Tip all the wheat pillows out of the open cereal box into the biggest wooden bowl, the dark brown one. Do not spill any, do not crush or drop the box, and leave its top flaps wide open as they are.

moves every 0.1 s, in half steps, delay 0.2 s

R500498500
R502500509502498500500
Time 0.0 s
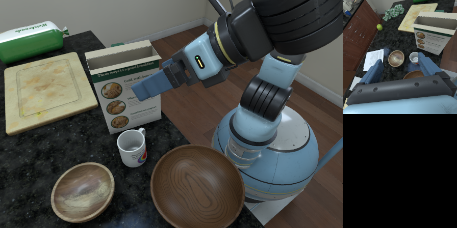C548 R492563330425563521542521588094e596511409

R504502519502494498500
R507506538505486497500
R505512556509480498500
R504518576511474496500
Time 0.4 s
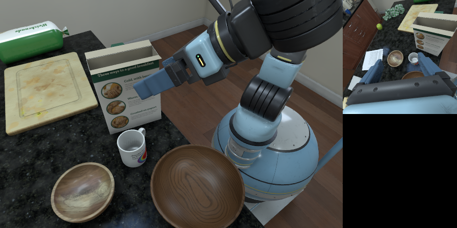C548 R492564332425563519540520590094e598511411

R503524590511468494500
R503526602511466494500
R506526607511464494500
R510526608509464494500
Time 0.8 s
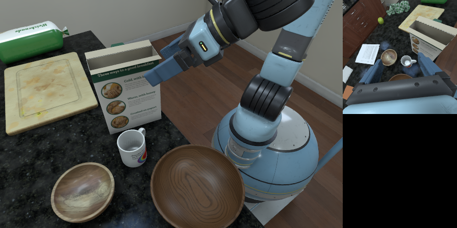C548 R493569349424565509521511597094e607515425

R516528607508466491500
R521532604507466493500
R525538601507466493500
R524546596507466495500e508600636
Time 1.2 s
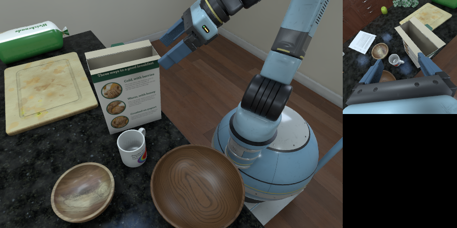C548 R495575371427568494496504600094e616527449

R517556589505468495500e500606628
R511558580503472496500
R506554564503478496500
R501544547502484498500
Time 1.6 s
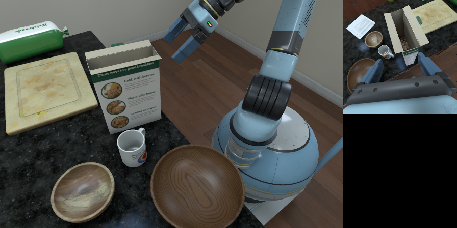C548 R500586390432571480472501596094e618547477

R498532532502488498500
R499518518
R498506508500498500500
hold
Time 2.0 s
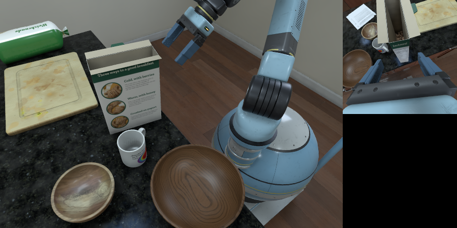C548 R500595399436572473462500592094e618562491

hold
hold
hold
hold
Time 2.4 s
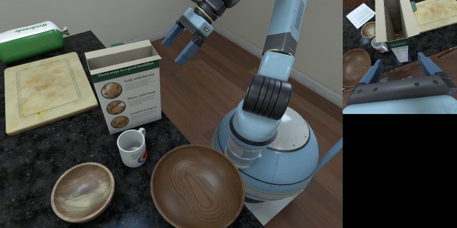C548 R500595400436572473461500592094e617564492

R500496500
hold
hold
hold
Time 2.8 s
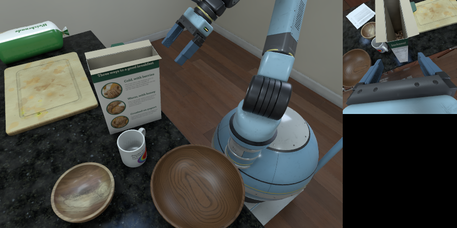C548 R500595400436572473461500592094e617563492

R493504497
R483512493
R470524488
R460534486
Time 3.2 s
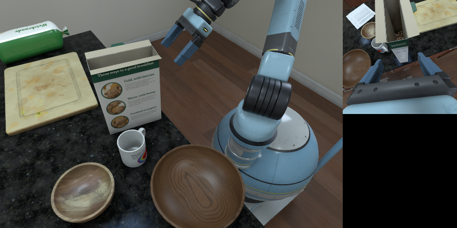C548 R498596399436572473461500592094e617563491

R450540482
R449542480
R453540481
R459536482
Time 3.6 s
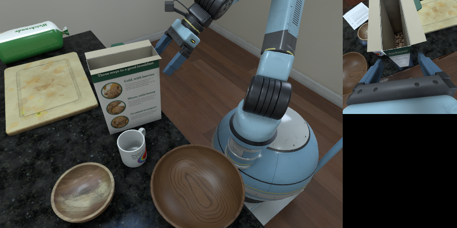C548 R490603396436572473461500592094e610555488

R466530487
R474522489
R483514493
R491508496
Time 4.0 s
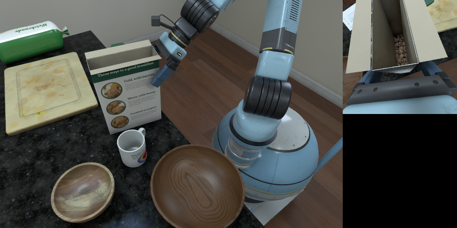C548 R481611393436572473461500592094e601546481

R496504499
hold
hold
R502496500500498500492
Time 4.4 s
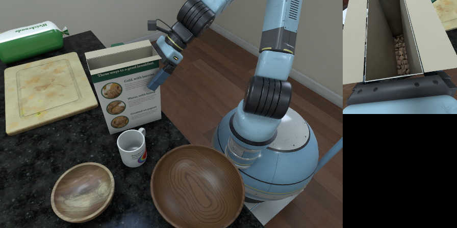C548 R479613392436572473461500592094e599542478

hold
hold
R500498500
R500498500500500500492
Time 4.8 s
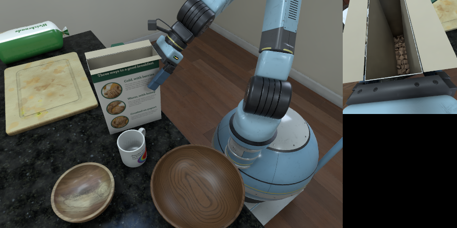C548 R479613392436572472461500592090e598543478

hold
R500498500500500500492
hold
R500498500500500500492
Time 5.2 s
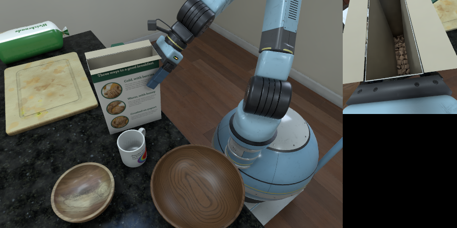C548 R479613392436572472461500592074e598543478

hold
R500498500500500500492
hold
hold
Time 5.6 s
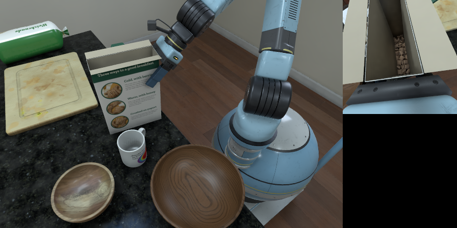C548 R479613392436572472461500592061e598543478

hold
R502488500500500500492
R502476500
R500454500500500500500
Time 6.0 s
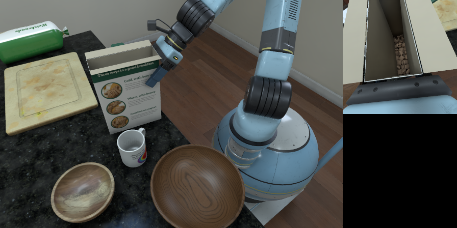C548 R479613392436572472461500592060e598543478

R498434500
R500410500
R500396498
R504396491500504502500
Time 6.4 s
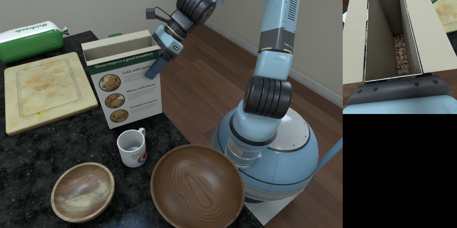C548 R479603392437573473461500592060e598545481

R510404478500510502500
R520422459500516500500e513458452
R529442444500522498500e517446434
R535464435501526496500e519440420
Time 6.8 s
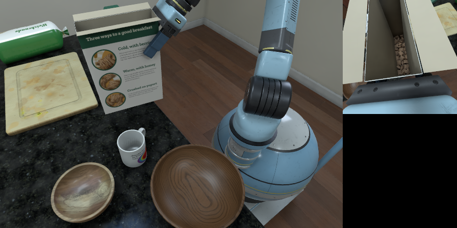C548 R481583389436573476465500594060e599544480

R537478436503526496500e517444420
R528488448501520496500
R519492465500514498500
R509494483
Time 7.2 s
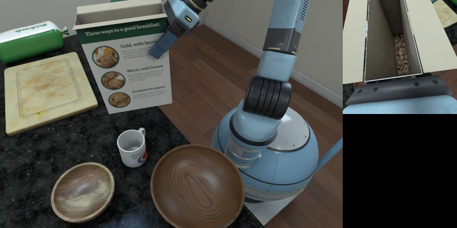C548 R488576376436576489483499599060e602532465

hold
R502496500
hold
hold
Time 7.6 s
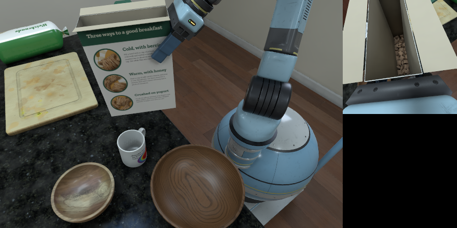C548 R490576373436577492487500599060e602529459

hold
R506494489500504500500
R515492476501510496500
R527490456500518492500
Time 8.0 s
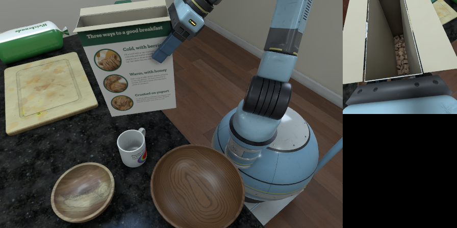C548 R490576372436577492487500599060e602529459

R535488446500524488500
R542486431499528484500
R545488425498528479500
R548488422496528477500
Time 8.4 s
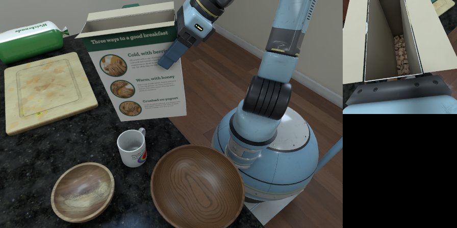C548 R496574363442582501502500600060e601524449

R547488426496528477500
R546488429495528475500
R544492431491526472500
R541496433489524471500
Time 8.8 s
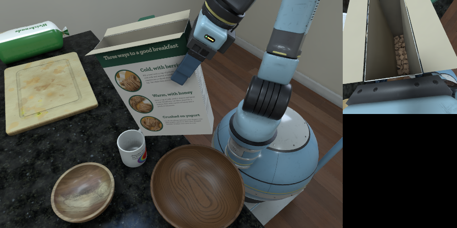C548 R506572347459591510523500597060e596516433

R541498437489524471500
R540498439489522471500
R540498440487522473500
R538498440483522472500
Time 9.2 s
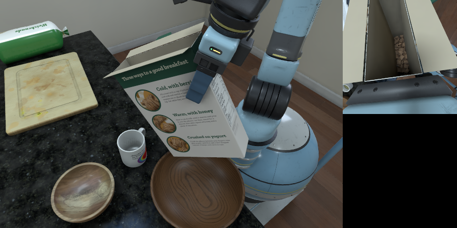C548 R514572333481598508540500592060e591512420

R538498442483520470500
R535498444481520470500
R535498446481520472500
R533498447479518473500
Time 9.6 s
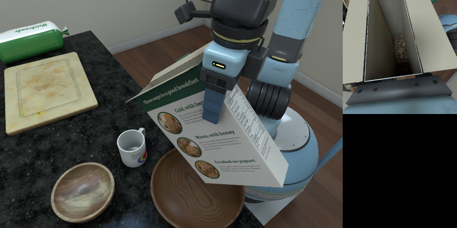C548 R522573321503600498553500585060e587511412

R531500447479518472500
R530506449477518471500
R530512449475518473500
R528522450474516475500
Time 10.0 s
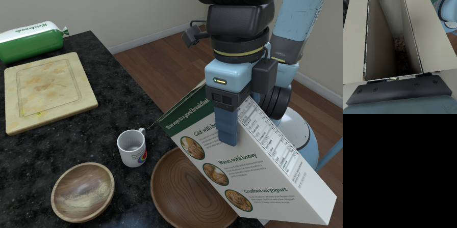C548 R529573309521596482565500576060e585510408

R525532454474516475500
R517540465474514475500
R506542479474514477500
R488542498476514479500
